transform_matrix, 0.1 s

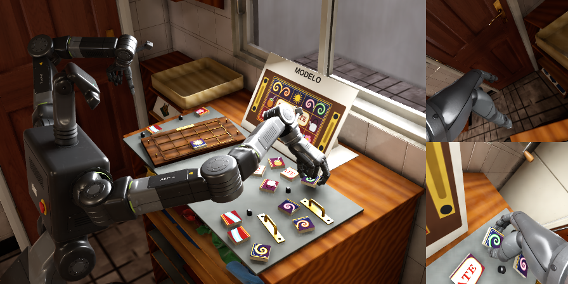R 667 -395 927, 1 0 -100, 38 -93 1, 43, tips 15 18 124, 23 76 125, 7 76 125, -10 40 61, -21 40 55. L 412 380 1034, 0 0 -100, 8 -100 0, 96, tips 15 12 123, 23 -104 125, 6 -107 126, -10 -40 66, -21 -39 60. Base. Camera -169 -1190 1811, 44 71 -54, 83 -56 -7
right matrix: 0.925 0.379 0.008 0.667 0.379 -0.925 -0.003 -0.395 0.006 0.006 -1.000 0.927; gripper: 0.043; thumb: 0.015 0.018 0.124; index: 0.023 0.076 0.125; middle: 0.007 0.076 0.125; ring: -0.010 0.040 0.061; little: -0.021 0.040 0.055
left matrix: 0.997 0.076 0.003 0.412 0.076 -0.997 0.002 0.380 0.003 -0.002 -1.000 1.034; gripper: 0.096; thumb: 0.015 0.012 0.123; index: 0.023 -0.104 0.125; middle: 0.006 -0.107 0.126; ring: -0.010 -0.040 0.066; little: -0.021 -0.039 0.060
base: 0.000 0.000 0.000

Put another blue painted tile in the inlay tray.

right matrix: 0.972 0.228 0.047 0.648 0.230 -0.973 -0.022 -0.363 0.041 0.032 -0.999 0.954; gripper: 0.029; thumb: 0.016 0.030 0.123; index: 0.023 0.069 0.124; middle: 0.007 0.069 0.124; ring: -0.010 0.041 0.058; little: -0.021 0.040 0.053
left matrix: 0.997 0.076 0.003 0.412 0.076 -0.997 0.001 0.380 0.003 -0.001 -1.000 1.034; thumb: 0.015 0.013 0.123; index: 0.024 -0.106 0.125; middle: 0.006 -0.106 0.125; ring: -0.010 -0.040 0.067
